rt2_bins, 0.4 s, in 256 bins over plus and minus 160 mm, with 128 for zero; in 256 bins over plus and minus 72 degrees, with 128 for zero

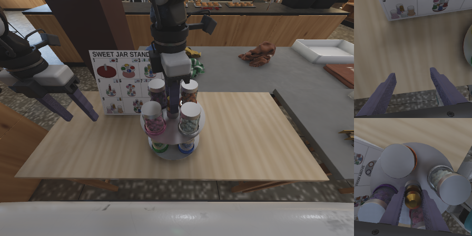R 402 15 226, -1 1 -100, -96 -28 0, 35. L 382 316 189, 0 0 -100, 0 -100 0, 76. Base. Head 0 53. Camera 144 0 495, 61 0 -80, 0 -100 0

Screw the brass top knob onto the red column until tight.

0 128 129 128 128 128 123 155 128 128 128 128 128 128 104 128 128 128 128 128
